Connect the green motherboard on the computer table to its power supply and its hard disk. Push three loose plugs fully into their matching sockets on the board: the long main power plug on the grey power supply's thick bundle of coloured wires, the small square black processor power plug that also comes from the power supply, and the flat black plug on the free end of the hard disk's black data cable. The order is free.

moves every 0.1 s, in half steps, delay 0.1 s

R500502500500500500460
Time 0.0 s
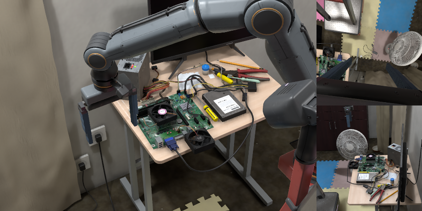C542 R458762520500600500412501452128e555655502

R501504507500500500460
R504508518500500500460
R509514542
R515520568500502500500
R520524585500502500460
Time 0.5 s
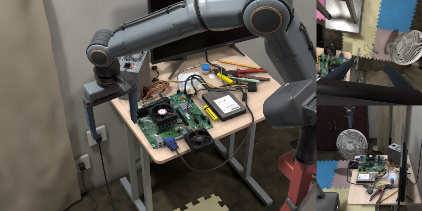C542 R459764527500600500412500452105e555655504

R522526592500502500460
R522526595503502500460
R522528595503502500460
R522526595
R522526597
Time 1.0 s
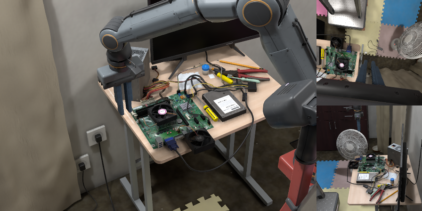C542 R466772555500600500411500454015e553658516

R522526595
R520526593501502501500
R522528595
R523528596501502499500
R522526595
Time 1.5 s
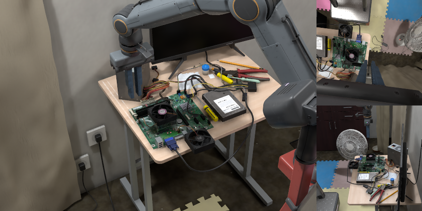C542 R471778580500600499411500454015e551662526

R522526595
R522526595501502501500
R520526593
R519524589503502500500
R519524583
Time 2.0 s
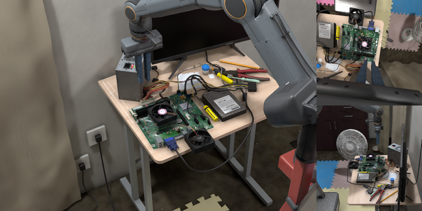C542 R478786609500600499410499456015e548673543

R516518566
R509512540
R503504517
R497502500
R496498493
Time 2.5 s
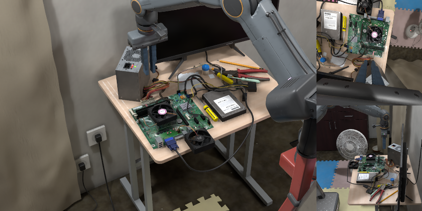C542 R481789621500600499410500456015e548677549

hold
hold
hold
hold
R506508506
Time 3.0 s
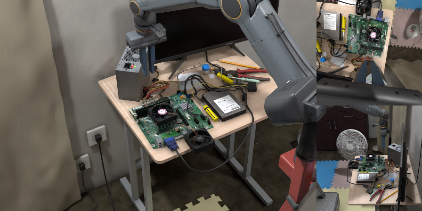C542 R480788620500600501410500456015e548677548

hold
hold
hold
hold
R497506492503500497500
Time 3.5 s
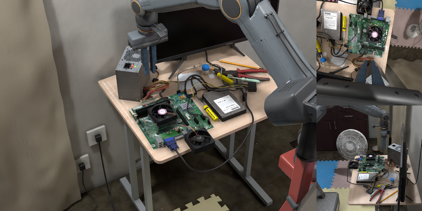C542 R481789621500600500410500456015e548678550

R497514489504500493500
R496528484506500489500
R498540482507502484500
R501550482510502482500
R501554484510500482500
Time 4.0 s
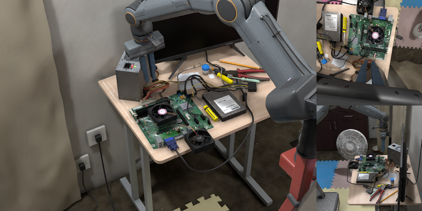C542 R481798618511599506410513457015e542681548

R503558486508500480500
R504558487508500480500
R507554493508502483500
R507550499507500487500
R511546503504500493500
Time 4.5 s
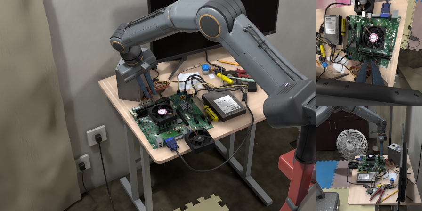C542 R482812615528595513414531459015e533691549

R514538506501500496500
R513526504
R507516501
R503508497
hold
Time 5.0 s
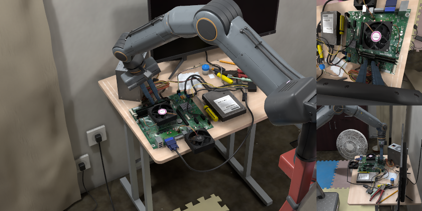C542 R485819617529595513415532459015e532694550

R497498494
hold
hold
hold
R500500500
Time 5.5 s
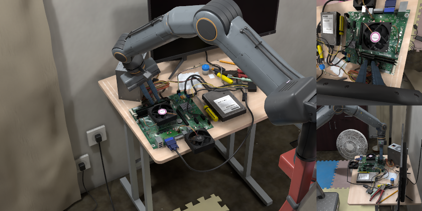C542 R485818616530594514415533459015e532694550

R499500499
hold
hold
R503504503500500503494
R503506503499500507500
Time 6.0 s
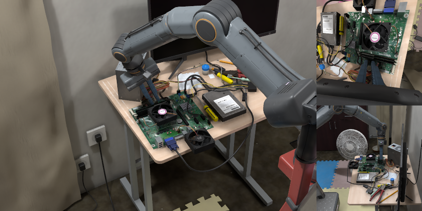C542 R485818616529595514415532459015e532694550

R504508504496500510500
R506510506493500513500
R504510504493500518500
R504510504493500518500
R503508500494500514500
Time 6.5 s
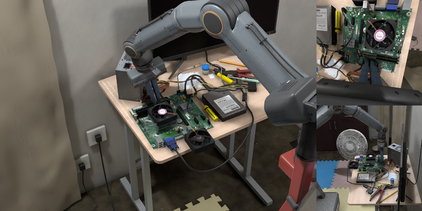C542 R487821618515599508411517458007e537690553

R501504499496500510500
hold
R499502496
R499502496
hold
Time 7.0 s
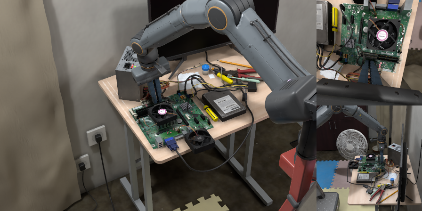C542 R487822618511599506410512457007e539689554

hold
R500502497499500501500
hold
R500502500499500504500
R499504499496500507500
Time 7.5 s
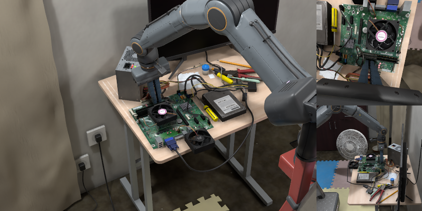C542 R487822618510599505410511457007e539689554

R500506497497500506500
R499508499
R499506499499500501500
R499510496
hold
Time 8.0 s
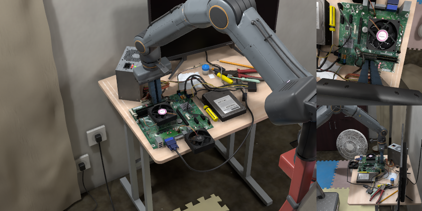C542 R487822618506600502410507457007e541689555

hold
hold
R500512497
hold
R500510497500500500500
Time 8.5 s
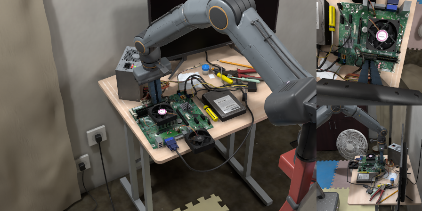C542 R486822618507600503410507457007e540689555

hold
hold
R500510497499500501493
R500510497500500503500
R500508497499500504500
R501508496497500506500
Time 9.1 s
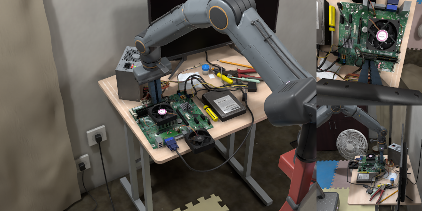C542 R486822618505600503410506457000e541688555

R501508496497500506500
hold
R501508496499500501500
hold
hold
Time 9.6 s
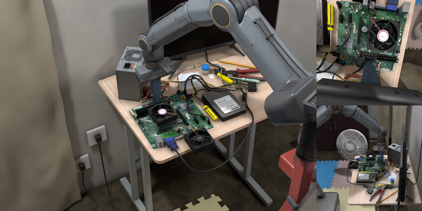C542 R487822618501600501410501457000e542688556

hold
hold
R501506496501500496500
R500502494504500493500
R499498496506500489500
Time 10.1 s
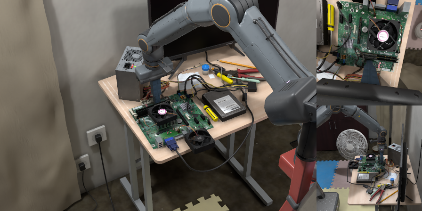C542 R487822618504600502410504457000e542688555

R499494496508500483517
R497494494508500480500
R499496493510500482500
R499498493508500483500
R500498494506500486500
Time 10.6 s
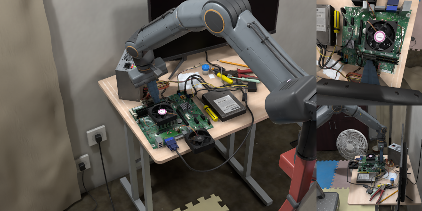C542 R486821617520598510412522458016e536691552

R500502497503500491500
hold
hold
hold
hold
